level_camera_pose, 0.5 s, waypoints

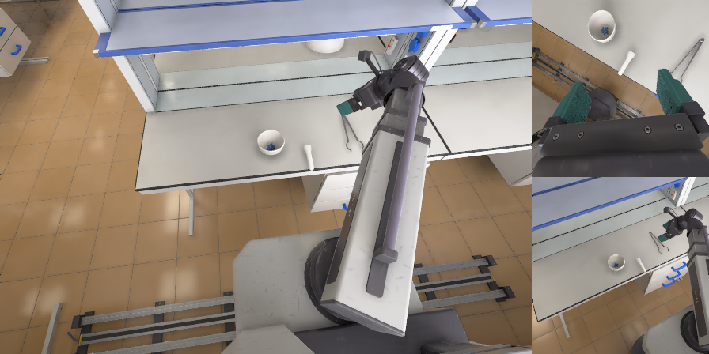R 272 542 573, -45 82 36, 69 7 72, 94. Camera 925, 0 88 48, 100 0 0
R568636393455582536569507572094

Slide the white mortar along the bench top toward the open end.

R534626382427560533541500591094
